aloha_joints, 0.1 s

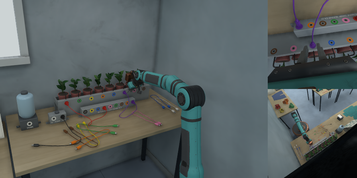R joints 16 8 95 14 39 -21, 854 -188 148, 64 -2 -77, 4 100 0, 29. Camera -440 917 910, 68 -61 -40, -65 -76 5
[0.273, 0.142, 1.653, 0.238, 0.680, -0.369, 0.27]

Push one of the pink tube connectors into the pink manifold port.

[0.364, 0.100, 1.693, 0.535, 0.863, -0.918, 0.27]
